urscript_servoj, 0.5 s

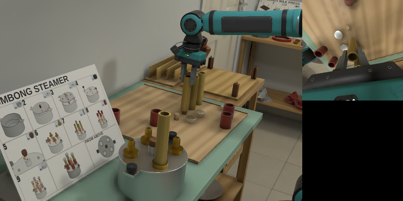R joints -6 -6 105 0 81 102, 594 51 971, 0 0 -100, 99 -12 0, 30. Camera -23 1442 1514, 45 -81 -39, -86 -51 7
servoj([-0.0973, -0.1027, 1.8279, -0.0030, 1.4114, 1.7877])
rq_move(185)

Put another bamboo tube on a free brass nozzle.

servoj([-0.2549, -0.1029, 1.7055, 0.0036, 1.5369, 1.9365])
rq_move(254)
